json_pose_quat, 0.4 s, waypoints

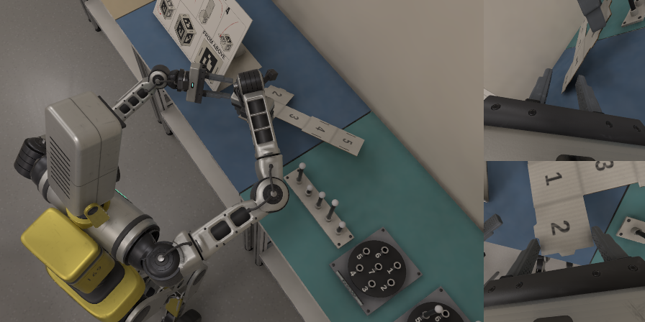R 543 -105 998, 11 2 -99, 19 -98 0, 86. L 582 27 979, 53 -83 -17, -56 -19 -81, 40. Camera -45 -550 2265, 32 27 -91, 62 -79 -2
{"right": {"position": [0.543, -0.105, 0.998], "rotation": [0.005, -0.994, -0.094, -0.057], "gripper": 0.086}, "left": {"position": [0.582, 0.027, 0.979], "rotation": [0.013, 0.425, -0.635, 0.646], "gripper": 0.040}}

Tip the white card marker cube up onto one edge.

{"right": {"position": [0.552, -0.077, 1.014], "rotation": [0.002, -0.986, -0.168, -0.019], "gripper": 0.080}, "left": {"position": [0.588, 0.018, 0.949], "rotation": [0.013, 0.425, -0.634, 0.645]}}
